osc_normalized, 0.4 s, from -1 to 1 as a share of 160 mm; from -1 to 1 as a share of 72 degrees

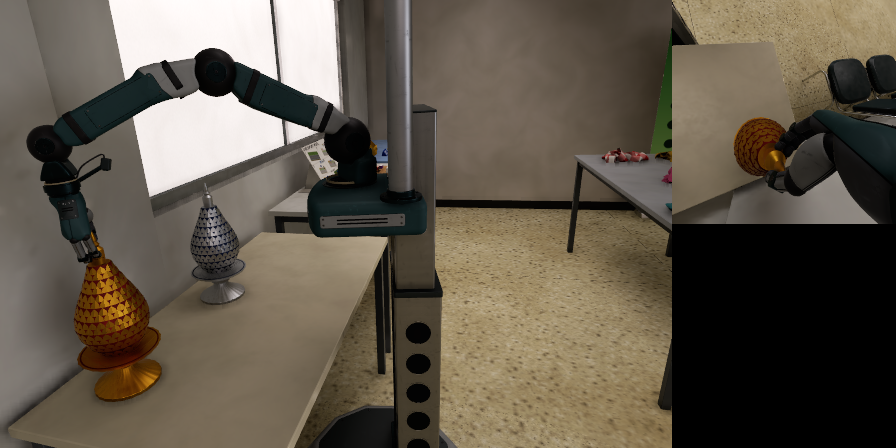R 630 222 368, 21 -56 -80, -31 74 -60, 30, tips 15 23 123, 24 68 125, 6 70 125. Base. Camera -10 1052 677, 10 -94 -31, -99 -8 -6

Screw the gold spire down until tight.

[0.024, 0.000, 0.003, 0.004, -0.004, -0.496, 0.68, 0.000, 0.013, -0.002, 0.000, 0.000, 0.000, 0.000, 0.000, 0.000, 0.000, 0.000, 0.000]
